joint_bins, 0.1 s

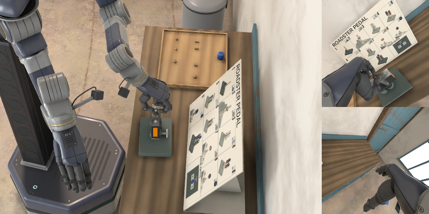R joints 41 33 9 118 -9 -114 -1, 341 -500 312, 0 0 -100, 57 -82 0, 96, tips 15 -12 123, 21 106 124, 4 106 125, -13 107 122, -28 104 102. L joints -31 38 -37 74 -12 -89 71, 455 -151 148, 1 -7 -100, -99 -12 0, 3, tips 18 -33 107, 18 -59 108, 7 -44 68, -10 -40 60, -21 -40 54. Torso joints 670. Base. Camera 715 -1166 1524, -14 60 -79, 97 25 1

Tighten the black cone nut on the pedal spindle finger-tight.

128 128 128 128 128 128 128 255 128 128 128 128 128 128 128 128 128 128 128 128 128 128 128 131 127 127 130 130 131 122 0 128 128 128 128 128 128 128 128 127 128 128 127 128 128 127 128 128 128 128
